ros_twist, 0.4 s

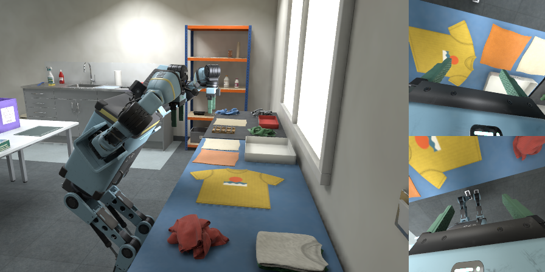R 398 -170 363, 0 0 -100, 0 -100 0, 110. L 490 209 352, 0 0 -100, 0 100 0, 110. Base. Camera 737 -1436 662, -16 95 -27, 98 18 2

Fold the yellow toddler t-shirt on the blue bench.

right_twist: {linear: {x: 0.000, y: 0.000, z: 0.000}, angular: {x: 0.00, y: 0.00, z: 0.00}}
right_gripper: {position: 0.110}
left_twist: {linear: {x: 0.000, y: 0.000, z: 0.000}, angular: {x: 0.00, y: 0.00, z: 0.00}}
left_gripper: {position: 0.110}
cmd_vel: {linear: {x: 0.019, y: -0.053}, angular: {z: 0.049}}
